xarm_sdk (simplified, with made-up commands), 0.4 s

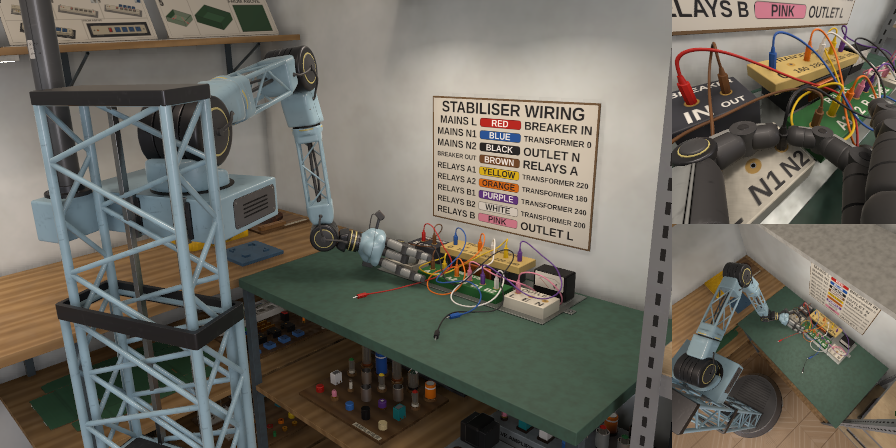R 728 -220 893, 42 -86 -28, -89 -45 3, 5, tips 0 -16 157, 30 101 174, 0 12 158, -30 104 172. Camera -857 -792 1505, 85 45 -29, 45 -89 -5
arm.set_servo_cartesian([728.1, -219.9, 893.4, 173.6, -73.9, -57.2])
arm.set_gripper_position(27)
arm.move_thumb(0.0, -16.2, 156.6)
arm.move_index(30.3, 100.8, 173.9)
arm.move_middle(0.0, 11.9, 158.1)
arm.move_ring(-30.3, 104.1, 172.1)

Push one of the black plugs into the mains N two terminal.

arm.set_servo_cartesian([727.2, -219.6, 892.3, 173.0, -73.8, -56.7])
arm.set_gripper_position(0)
arm.move_thumb(0.0, -2.0, 148.2)
arm.move_index(30.3, 94.1, 175.9)
arm.move_middle(0.0, -9.6, 145.5)
arm.move_ring(-30.3, 95.3, 176.2)
